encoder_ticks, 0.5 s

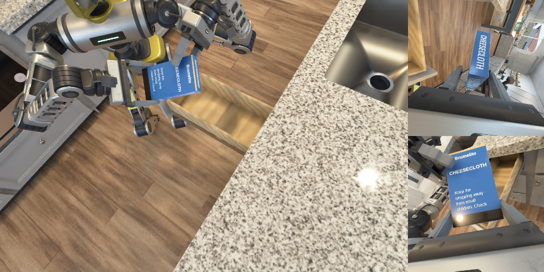R joints 80 13 -56 102 -79 68 13, 349 138 1030, -16 82 -54, 92 -8 -40, 99. L joints 34 60 24 133 -74 92 99, 340 239 1071, 59 -64 -50, 35 -36 87, 59. Torso joints 272. Camera 741 264 1503, -38 -1 -93, 19 98 -9
2960,2194,1416,3206,1148,2820,2200,99,2439,2729,2323,3561,1206,3090,3174,59,272

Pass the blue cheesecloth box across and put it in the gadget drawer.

2965,2189,1348,3266,1044,2785,2319,96,2414,2784,2511,3459,1346,3211,3134,59,273
